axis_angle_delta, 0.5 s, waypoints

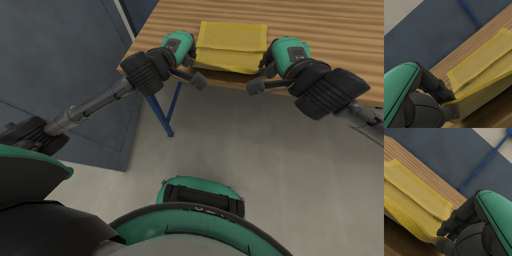R 542 -112 66, 54 8 -84, 83 13 55, 0, tips 15 33 124, 21 49 125, 3 47 125, -12 47 122, -28 49 110. L 540 107 67, 54 -8 -84, -83 14 -54, 0, tips 16 -39 126, 21 -53 126, 6 -54 127, -13 -46 121, -28 -49 109. Base. Head 12 50. Camera 186 16 347, 40 13 -91, 20 -98 -6

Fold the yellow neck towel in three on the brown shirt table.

right position: 2.5 0.0 2.3; rotation: -0.16 0.99 0.00 15.0; thumb: 0.6 4.0 -2.1; index: -0.3 -2.4 -1.4; middle: 0.2 -1.2 -0.7; ring: 0.0 0.0 0.0; little: 0.0 0.0 0.0
left position: 2.5 0.0 2.3; rotation: 0.15 0.99 0.00 15.0; thumb: 0.5 -4.7 -2.8; index: -0.2 2.5 -1.3; middle: -0.1 1.7 -0.9
base: 0.0 0.0 0.0
